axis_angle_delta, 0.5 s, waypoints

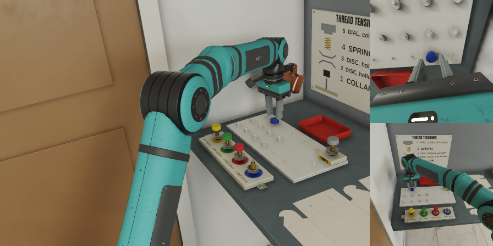R 760 555 47, 0 0 -100, -18 98 0, 37. Camera 163 -444 600, 24 87 -43, 94 -32 -14

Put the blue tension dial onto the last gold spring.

position: -0.1 0.0 -1.9
